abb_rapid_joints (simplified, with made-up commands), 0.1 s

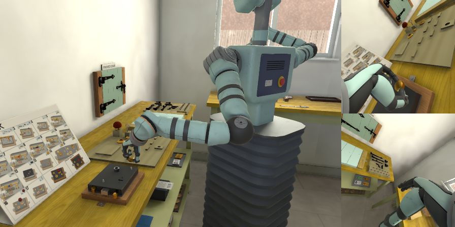R joints -13 98 42 114 122 -94 55, 364 -424 415, 0 0 -100, 100 0 0, 81, tips 13 -10 103, 18 89 104, 3 90 105. L joints -46 24 48 113 88 -69 -11, 104 572 63, 4 0 -100, -97 -26 -4, 10, tips 15 -23 90, 15 -54 92, 5 -38 53. Torso joints 390. Base. Camera -632 953 478, 77 -59 -27, -60 -80 2
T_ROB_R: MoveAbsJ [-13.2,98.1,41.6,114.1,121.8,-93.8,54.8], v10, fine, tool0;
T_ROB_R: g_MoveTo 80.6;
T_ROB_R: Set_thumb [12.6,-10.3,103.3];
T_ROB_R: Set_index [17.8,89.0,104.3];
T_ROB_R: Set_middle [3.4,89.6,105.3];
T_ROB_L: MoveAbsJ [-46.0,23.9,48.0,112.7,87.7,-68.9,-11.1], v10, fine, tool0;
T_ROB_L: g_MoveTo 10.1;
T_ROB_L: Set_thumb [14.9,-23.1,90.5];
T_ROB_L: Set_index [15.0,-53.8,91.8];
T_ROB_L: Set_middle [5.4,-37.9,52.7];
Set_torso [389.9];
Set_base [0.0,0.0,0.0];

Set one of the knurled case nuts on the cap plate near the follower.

T_ROB_L: MoveAbsJ [-46.1,23.1,48.4,110.0,88.9,-67.8,-14.9], v150, fine, tool0;
T_ROB_L: g_MoveTo 0.0;
T_ROB_L: Set_thumb [15.2,-25.8,89.1];
T_ROB_L: Set_index [15.7,-48.9,90.0];
Set_base [0.1,-0.1,0.0];
